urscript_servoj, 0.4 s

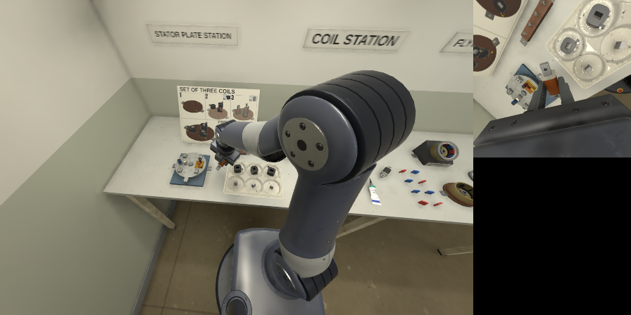R joints -36 23 103 0 38 65, 411 257 981, 23 17 -96, -46 -85 -26, 26. Torso joints 513. Base. Head 6 53. Camera 15 161 1531, 60 6 -79, 10 -100 0
servoj([-0.6300, 0.4004, 1.7922, 0.0033, 0.6570, 1.1425])
rq_move(194)
set_torso([0.513])
set_base([0.000, 0.000, 0.0000])
set_head([0.0982, 0.9184])

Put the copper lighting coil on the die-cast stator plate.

servoj([-0.7697, 0.6030, 1.5187, 0.1723, 0.7843, 1.8664])
rq_move(255)
set_head([0.0968, 0.9181])
